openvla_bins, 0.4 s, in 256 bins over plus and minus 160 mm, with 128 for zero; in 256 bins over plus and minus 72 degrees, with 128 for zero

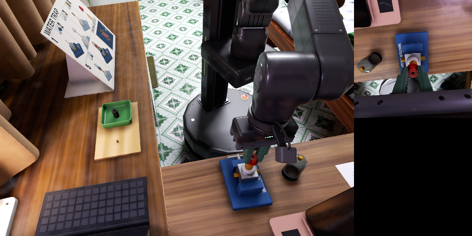R 171 87 512, 6 66 75, -99 14 -4, 18. Camera 1335, -6 -66 -75

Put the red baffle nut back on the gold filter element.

128 128 128 128 129 128 73
